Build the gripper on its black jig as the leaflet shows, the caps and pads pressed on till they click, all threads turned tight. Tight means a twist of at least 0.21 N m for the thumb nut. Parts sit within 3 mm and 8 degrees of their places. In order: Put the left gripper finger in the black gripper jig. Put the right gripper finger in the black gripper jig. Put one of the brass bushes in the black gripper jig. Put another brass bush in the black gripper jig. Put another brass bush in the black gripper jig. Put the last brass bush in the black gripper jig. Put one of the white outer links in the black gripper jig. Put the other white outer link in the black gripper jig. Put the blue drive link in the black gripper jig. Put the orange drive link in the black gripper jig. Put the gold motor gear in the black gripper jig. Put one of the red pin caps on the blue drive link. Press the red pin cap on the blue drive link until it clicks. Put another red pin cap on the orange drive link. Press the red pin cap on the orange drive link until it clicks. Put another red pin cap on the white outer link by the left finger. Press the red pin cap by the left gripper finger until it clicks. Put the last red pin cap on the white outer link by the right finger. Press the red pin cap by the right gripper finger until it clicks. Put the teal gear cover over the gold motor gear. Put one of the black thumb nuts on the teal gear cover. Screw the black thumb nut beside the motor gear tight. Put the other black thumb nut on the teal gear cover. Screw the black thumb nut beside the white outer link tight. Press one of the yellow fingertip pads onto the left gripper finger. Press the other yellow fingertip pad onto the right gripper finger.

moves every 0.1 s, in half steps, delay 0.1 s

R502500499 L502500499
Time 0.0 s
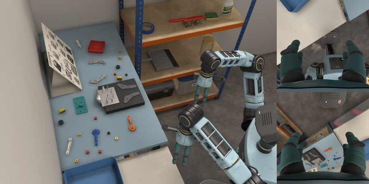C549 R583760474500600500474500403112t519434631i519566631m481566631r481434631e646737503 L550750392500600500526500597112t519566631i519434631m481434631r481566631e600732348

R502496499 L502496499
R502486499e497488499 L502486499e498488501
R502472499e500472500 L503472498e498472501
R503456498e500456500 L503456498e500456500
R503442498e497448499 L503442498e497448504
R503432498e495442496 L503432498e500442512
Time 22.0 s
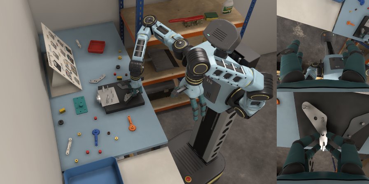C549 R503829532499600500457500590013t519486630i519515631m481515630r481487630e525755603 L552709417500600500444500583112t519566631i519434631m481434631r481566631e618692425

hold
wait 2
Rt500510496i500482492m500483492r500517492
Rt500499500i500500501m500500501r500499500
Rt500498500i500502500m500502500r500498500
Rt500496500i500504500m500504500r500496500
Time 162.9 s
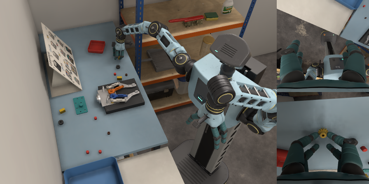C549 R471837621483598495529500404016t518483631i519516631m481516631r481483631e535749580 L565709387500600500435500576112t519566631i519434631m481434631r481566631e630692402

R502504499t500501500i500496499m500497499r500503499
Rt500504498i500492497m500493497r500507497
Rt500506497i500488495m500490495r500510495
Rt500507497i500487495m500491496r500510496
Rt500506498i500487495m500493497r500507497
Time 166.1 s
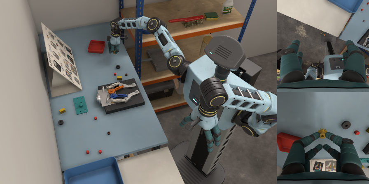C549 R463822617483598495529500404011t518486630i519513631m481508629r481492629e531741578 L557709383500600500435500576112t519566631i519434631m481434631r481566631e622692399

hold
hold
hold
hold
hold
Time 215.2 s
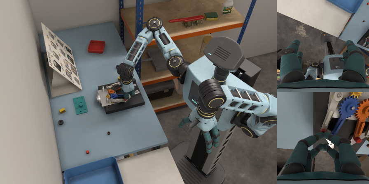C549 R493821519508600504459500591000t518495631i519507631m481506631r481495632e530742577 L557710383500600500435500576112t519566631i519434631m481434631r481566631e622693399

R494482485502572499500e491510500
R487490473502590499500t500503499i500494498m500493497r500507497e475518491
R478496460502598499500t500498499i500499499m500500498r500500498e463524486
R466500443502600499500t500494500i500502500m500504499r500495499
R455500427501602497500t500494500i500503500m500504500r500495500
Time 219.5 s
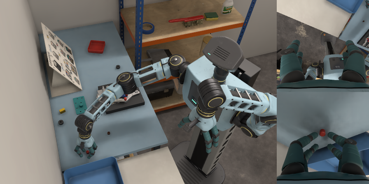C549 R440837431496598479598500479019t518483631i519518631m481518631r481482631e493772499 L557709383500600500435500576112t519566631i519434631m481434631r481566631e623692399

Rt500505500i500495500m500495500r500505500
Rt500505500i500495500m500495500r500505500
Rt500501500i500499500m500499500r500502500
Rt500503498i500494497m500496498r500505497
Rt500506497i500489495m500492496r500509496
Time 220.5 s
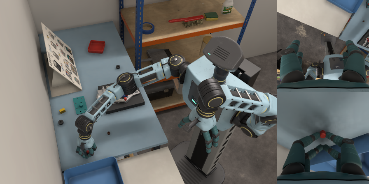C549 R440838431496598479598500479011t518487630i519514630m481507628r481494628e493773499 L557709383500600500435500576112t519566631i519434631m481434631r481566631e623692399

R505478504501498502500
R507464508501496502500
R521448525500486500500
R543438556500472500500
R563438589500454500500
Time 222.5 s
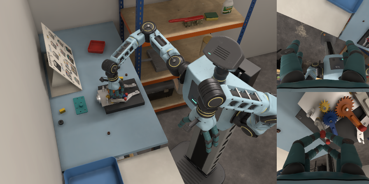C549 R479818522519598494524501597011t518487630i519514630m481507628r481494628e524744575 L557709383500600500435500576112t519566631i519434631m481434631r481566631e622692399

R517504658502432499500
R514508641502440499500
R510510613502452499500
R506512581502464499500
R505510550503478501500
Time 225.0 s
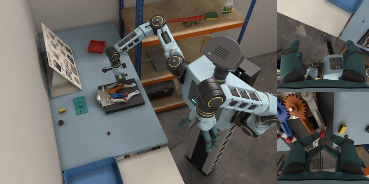C549 R481821551520598505479500598011t518487630i519514630m481507628r481494628e535738578 L557709383500600500435500576112t519566631i519434631m481434631r481566631e622692399

R502510499
R502510499
R502510499
R503510501t500506498i500489496m500497499r500502499
Rt500503500i500493498m500501501r500499501
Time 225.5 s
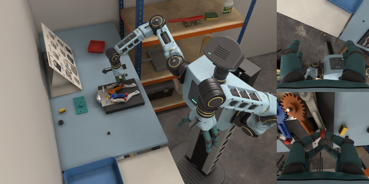C549 R481824551520598505479500598011t518487630i519514630m481507628r481494628e534739578 L557709383500600500435500576112t519566631i519434631m481434631r481566631e622692399

Ri500495498m500502501r500497501
Rm500502501
hold
hold
Rt500501499i500497499
R502498499499500498500t500499500i500500501m500499500r500501500
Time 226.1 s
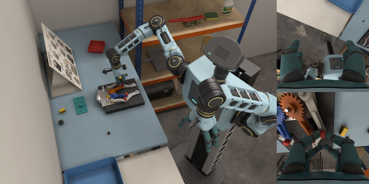C549 R482824551520598505479500598012t518486631i519514630m481509629r481491629e534739578 L557709383500600500435500576112t519566631i519434631m481434631r481566631e622692399

R503492501t500498500i500502500m500502500r500498500e501506502
R503484501t500496500i500504500m500504500r500496500e506502503
R504478500e512502505
R504474500i500501500m500504501r500495501
Rm500504501r500495501
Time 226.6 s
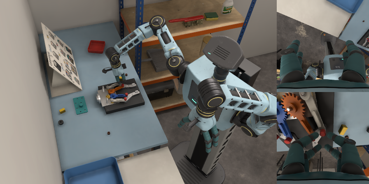C549 R482822552521598504479500598020t518482631i519518631m481513629r481488629e535739579 L557709383500600500435500576112t519566631i519434631m481434631r481566631e622692399

R503488501i500501500m500505501r500495501
Ri500501500m500504501r500496501
Rt500505500i500496500m500498501r500502501
Rm500497501r500502501
Rt500505500r500503500
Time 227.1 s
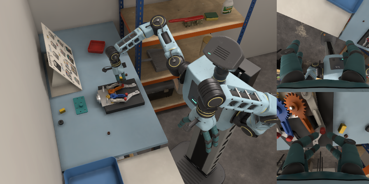C549 R482820552521598504479500598014t518485631i519516631m481515631r481485631e536739579 L557709383500600500435500576112t519566631i519434631m481434631r481566631e622692399

Rt500505500i500496500m500496500r500504500
Rt500505500i500496500m500495500r500504500
Rt500505500i500496500m500495500r500504500
Rt500505500i500496500m500495500r500504500
Rt500505500i500496500m500495500r500504500
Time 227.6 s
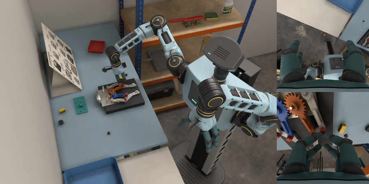C549 R482820552521598504479500598001t518492631i519510631m481509631r481490631e536739579 L557709383500600500435500576112t519566631i519434631m481434631r481566631e622692399

Ri500496500m500495500r500504500
R502502499i500496500r500504500
R503508501i500499499m500499499r500501499
R503512501t500504498i500495498m500495497r500504498
R503514501
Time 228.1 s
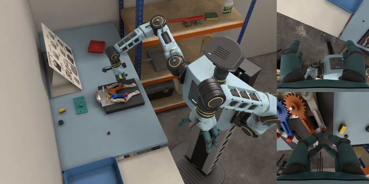C549 R482821551521598504479500598000t518495631i519509631m481506631r481492631e535739579 L557709383500600500435500576112t519566631i519434631m481434631r481566631e622692399

R503514501t500506497i500492496m500492496r500507496
R503516501500500500500r500507497
Rm500493497
Ri500491497
hold
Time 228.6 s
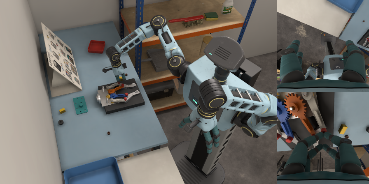C549 R482821551519598504479500598000t518495630i519510631m481505630r481493630e535739579 L558709383500600500435500576112t519566631i519434631m481434631r481566631e622692399

hold
R502508503
R501498502
R497482499501506497500
R488466495499516498500t500505498
R466458480500544500500t500502499i500495498m500496498r500504498
R446460464501572502500t500496500i500501500m500503500r500498500
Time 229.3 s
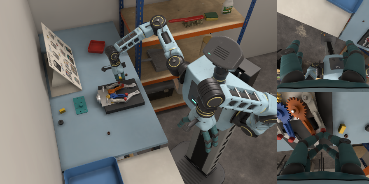C549 R479818551520598502488500599000t518496630i519508631m481505630r481493630e535739578 L557709383500600500435500576112t519566631i519434631m481434631r481566631e622692399

R429472450502594503500t500492501i500505501m500508501r500494501
R419482444502604503500t500492501
R414490445503606505500t500492500i500507500m500508500r500494500
R413494443503608505500t500495500m500506500r500495500
R416496444503608505500t500495500i500506500m500506500r500495500
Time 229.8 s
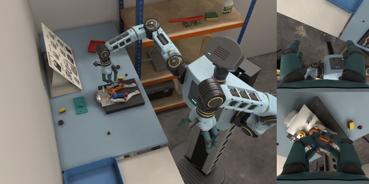C549 R463814540516598491553499585014t518485631i519514631m481515631r481486631e524743574 L557709383500600500435500576112t519566631i519434631m481434631r481566631e622692399

R415498442505610504500t500495500i500506500m500506500r500494500
R415500442505608504500t500496500r500495500
R415504442506610503500t500495500i500505500m500505500r500494500
R415508442506608503500i500504500
R415510442506610503500t500496500i500504500m500504500r500496500
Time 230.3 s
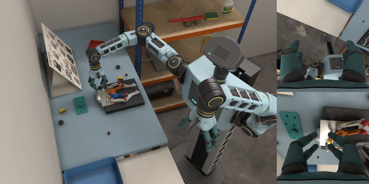C549 R446815528506599487597497525028t518478631i519522631m481522631r481478631e512751567 L557709383500600500435500576112t519566631i519434631m481434631r481566631e622692399

R415512442506608503500i500503500
R414516440506610503500m500502500r500498500e440546433
R414522440506608503500e437540420
R415526442507606501500m500501500e439540406
R422534447507596501500
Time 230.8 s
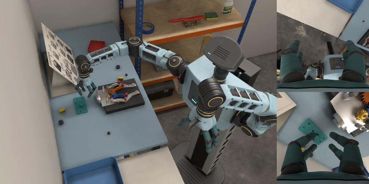C549 R428819517498599490588497452033t518475631i519525631m481525631r481475631e500760553 L557709383500600500435500576112t519566631i519434631m481434631r481566631e623692399

R435540454505584502500
R454540466504562503500
R472536479504540503500
R485524490
R495512496501510502500
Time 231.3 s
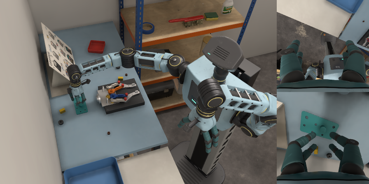C549 R418826510495600494561498421033t518475631i519525631m481525631r481475631e493765539 L557709383500600500435500576112t519566631i519434631m481434631r481566631e623692399

R500502500501504502500
hold
hold
R502504499501500502500
R503512498502500503500
R503528498
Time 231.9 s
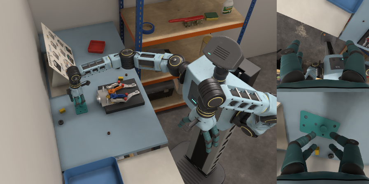C549 R418827510494600495559499420033t518475631i519525631m481525631r481475631e493766539 L557709383500600500435500576112t519566631i519434631m481434631r481566631e623692399

R503540498500502504500
R503544498
R503538498t500505500i500495500m500495500r500505500
R503528501
R503516501t500505500i500495500m500495500r500505500
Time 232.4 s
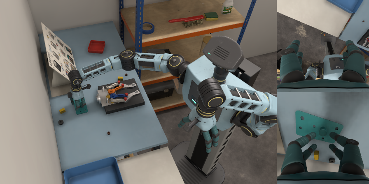C549 R418835510492600495559501419029t518478631i519523631m481523631r481477631e494768538 L557709383500600500435500576112t519566631i519434631m481434631r481566631e623692399

R503508501t500505500i500495500m500495500r500505500
Rt500505500i500495500m500495500r500505500
Rt500505500i500495500m500495500r500505500
Rt500501500i500499500m500495500r500505500
Rm500495500r500505500
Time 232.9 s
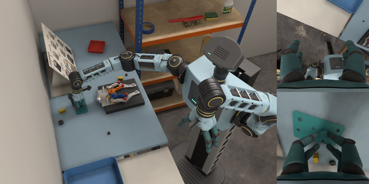C549 R418837510492600495559501419018t518484632i519518632m481516631r481484631e494769538 L557709383500600500435500576112t519566631i519434631m481434631r481566631e623692399

Ri500500499m500495500r500505500
Rm500495500r500505500
Rm500495500r500505500
Rm500495500r500505500
Rm500495500r500505500
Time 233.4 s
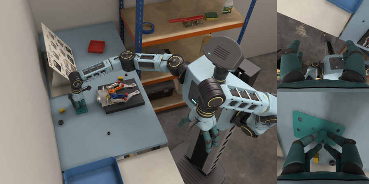C549 R418837510492600495559501419019t518483632i519519631m481509631r481491631e494769538 L557709383500600500435500576112t519566631i519434631m481434631r481566631e623692399

Rt500504499i500495499m500496498r500504498
R504498500499500498500t500508497i500489496m500491495r500509495
Ri500491497m500493496r500507496
Ri500490497m500492496r500508496
hold
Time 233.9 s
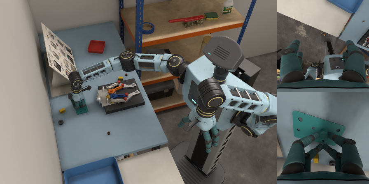C549 R418837510493600495559500419016t518485631i519517631m481506630r481494630e494769537 L557709383500600500435500576112t519566631i519434631m481434631r481566631e623692399

Rt500507498i500489496
Rm500491496r500508496
Ri500488496r500509496
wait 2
Rt500508497i500487495m500490495r500510495
Rm500489495
Ri500486495r500511495
Rt500509497
hold
Ri500485495m500488494r500512494
hold
Rm500487494
Rt500510497i500484494r500513494
Rt500510496m500487493r500513493
R502494499i500483493m500486493r500514493
R502488499t500511496
R503478501501490502500i500482493
R505466502501474502500m500485492r500515492
R508458502501450502500i500481492
R509456504500426500500t500512495i500480492m500484491r500516491
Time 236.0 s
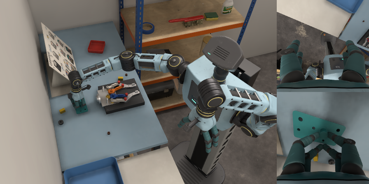C549 R418834510493600495565500424015t518485631i519517631m481505630r481494630e494767539 L557709383500600500435500576112t519566631i519434631m481434631r481566631e623692399

R511458503500406500500i500480491m500483491r500517491
R515460506500396500500
R518460508500392500500
R524460510500392500500
R530462513502392499500
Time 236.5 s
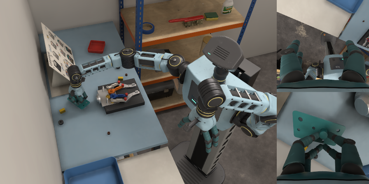C549 R420826511498600491598500479015t518486631i519517631m481505630r481495630e494765541 L557709383500600500435500576112t519566631i519434631m481434631r481566631e623692399

R536462515500392500500
R542462518500390500500
R547464519500390500500
R554466523502390499500
R559468524500392500500
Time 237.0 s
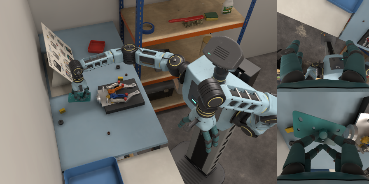C549 R427819514504600492586501552015t518486631i519517631m481505630r481495630e497762548 L557709383500600500435500576112t519566631i519434631m481434631r481566631e623692399

R567470529502392499500
R573472533500392500500
R581474535502390499500
R588478538501390497500
R594482542501390497500
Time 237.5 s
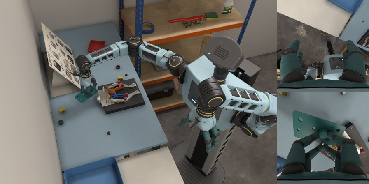C549 R440813521507600498527500596015t518486631i519517631m481505630r481495630e505756560 L557709383500600500435500576112t519566631i519434631m481434631r481566631e623692399

R599486543501392497500
R600492545501398497500e572454560
R597500542501408497500e570464552
R581508535501426497500e562472541
R561514523499448498500e545480528
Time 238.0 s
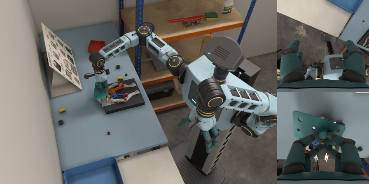C549 R459812529506600504458499591015t518486631i519517631m481505630r481495630e519747572 L557709383500600500435500576112t519566631i519434631m481434631r481566631e622692399

R540516514499468498500e527486515
hold
hold
hold
hold
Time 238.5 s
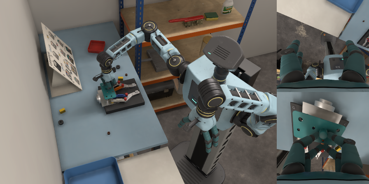C549 R465814532506600505441500581015t518486631i519517631m481505630r481495630e522745574 L557709383500600500435500576112t519566631i519434631m481434631r481566631e622692398

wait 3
R503500501
R503502501
R503506501
R503508501
R504510500500498500500
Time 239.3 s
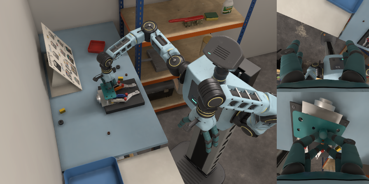C549 R465815532507600505441500581015t518486631i519517631m481505630r481495630e522746574 L557709383500600500435500576112t519566631i519434631m481434631r481566631e623692399

R504512500
R503512501
R503512501500500500500
R503512501
R502514499
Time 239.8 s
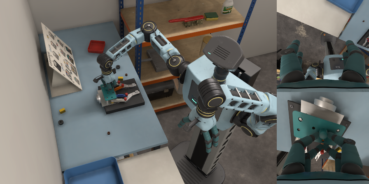C549 R465818532507600505441500581015t518486631i519517631m481505630r481495630e522746574 L557709383500600500435500576112t519566631i519434631m481434631r481566631e623692399

R502514499
R503514501
R503510501
hold
hold
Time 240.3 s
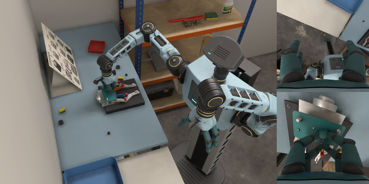C549 R465821532507600505441500581015t518486631i519517631m481505630r481495630e521746573 L557709383500600500435500576112t519566631i519434631m481434631r481566631e623692399

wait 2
Rt500506498i500489496m500491496r500509496
Rt500499500i500499500m500501500r500501500
Rt500498500i500502500m500502500r500498500
Rt500496500i500504500m500504500r500496500
Rt500492500i500508500m500513500r500486500
Ri500508500m500513500
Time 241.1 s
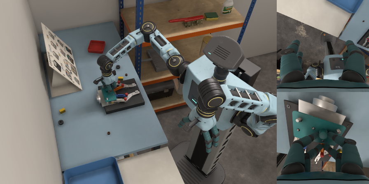C549 R465821532507600505441500581022t518482631i519520631m481509631r481491630e521746573 L557709383500600500435500576112t519566631i519434631m481434631r481566631e622692399

Rt500498500i500503500r500489500
Ri500498500m500505500
Rm500503500
Ri500497500
hold
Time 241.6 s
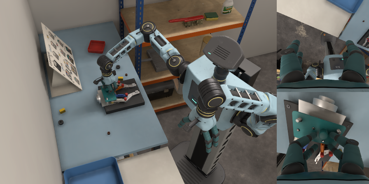C549 R465821532507600505441500581028t518478631i519522631m481522631r481478631e521746573 L557709383500600500435500576112t519566631i519434631m481434631r481566631e623692399

hold
R504494500
R504486500
R504470503
R505456513500502500500t500498500i500501500m500501500r500498500
R512446551500506500500
R521444591500512500500t500497500i500503500m500503500r500497500
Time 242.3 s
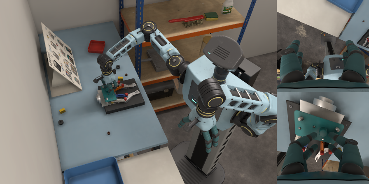C549 R465816533507600505441500581029t518477631i519522631m481522631r481477631e524744575 L557709383500600500435500576112t519566631i519434631m481434631r481566631e623692399

R530454628500516500500
R534468648500520500500t500498500i500503500m500503500r500497500e584470527
R535484657502520499500t500498500e576480522
R535498661502522499500t500497500i500503500m500503500r500497500
R535510661502520499500r500498500
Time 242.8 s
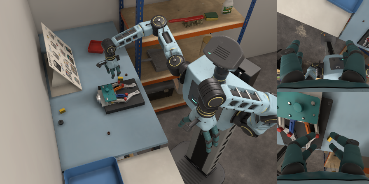C549 R470809559507600504451500587036t518474631i519526631m481526631r481474631e539739580 L558709383500600500435500576112t519566631i519434631m481434631r481566631e622692399

R537522660500520500500
R536536656502520499500
R533552646502520499500
R529564621502516499500e498526505
R522572593503512501500
